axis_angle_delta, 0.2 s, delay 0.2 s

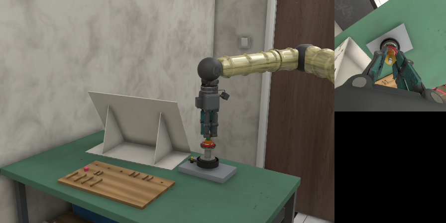R 504 -493 168, -2 0 -100, -24 97 0, 25. Base. Camera 602 861 614, 4 -96 -27, -100 -4 0

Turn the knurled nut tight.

position: 0.1 0.1 -0.1; rotation: 0.01 0.00 -1.00 48.6; gripper: 1.9
base: 0.0 0.0 0.0
